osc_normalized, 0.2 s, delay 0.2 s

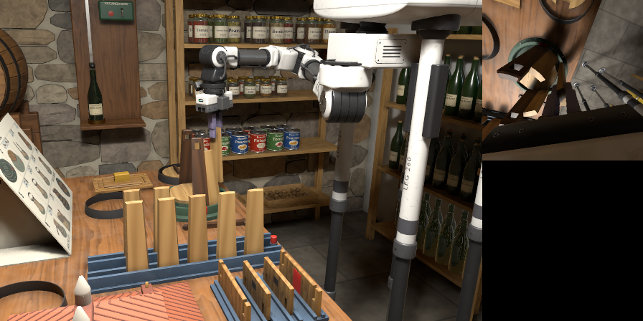R 516 -241 206, -3 -1 -100, -87 -50 3, 12. Base. Camera 893 978 502, -34 -90 -29, -94 35 2

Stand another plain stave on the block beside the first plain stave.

[0.000, 0.005, -0.005, 0.000, 0.000, 0.000, 0.99, 0.000, 0.000, 0.000]
